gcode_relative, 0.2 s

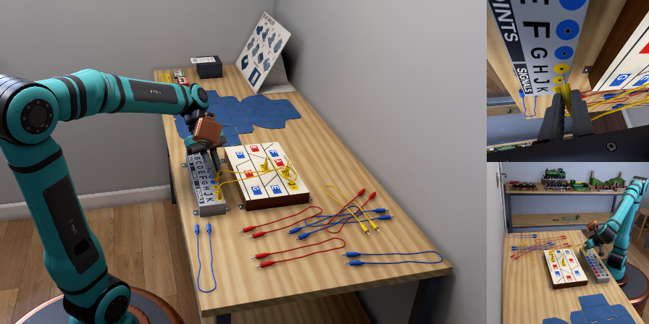R 449 87 889, 7 -64 -77, 99 10 0, 11. Camera 20 -981 1604, 37 78 -51, 90 -43 1

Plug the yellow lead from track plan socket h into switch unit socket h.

G91 G1 X-0.7 Y-0.5 Z-2.5 A0.0 B0.0 C0.0 S0.0
